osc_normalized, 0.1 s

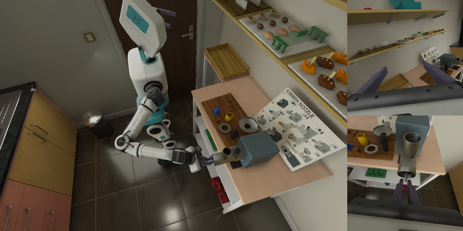R 260 -604 107, 63 1 -77, 1 -100 0, 15. L 279 268 523, 87 -47 -17, -48 -87 -6, 128. Base. Camera 81 -898 1075, 5 57 -82, 97 -22 -10

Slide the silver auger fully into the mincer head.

[0.000, 0.000, 0.000, 0.000, 0.000, 0.000, 1.00, 0.000, 0.000, 0.000, 0.000, 0.000, 0.000, -1.00, 0.000, 0.000, 0.000]
